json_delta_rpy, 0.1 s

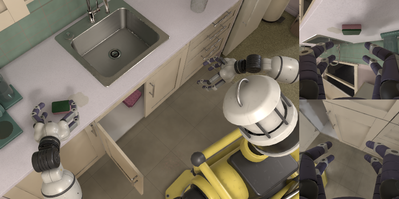R 640 -345 591, 54 41 -73, 61 -79 0, 125, tips 29 -75 235, 29 75 235, -29 75 235, -29 -75 234. L 751 564 878, 80 -37 -47, 43 90 2, 114, tips 29 70 235, 29 -70 235, -29 -69 234, -29 70 234. Camera 18 533 2141, 38 -27 -89, -54 -84 2

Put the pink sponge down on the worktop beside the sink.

{"right": {"position": {"x": -0.1, "y": 0.0, "z": 0.0}}, "left": {"position": {"x": -10.7, "y": 1.8, "z": 7.4}, "grip": 0.57}}
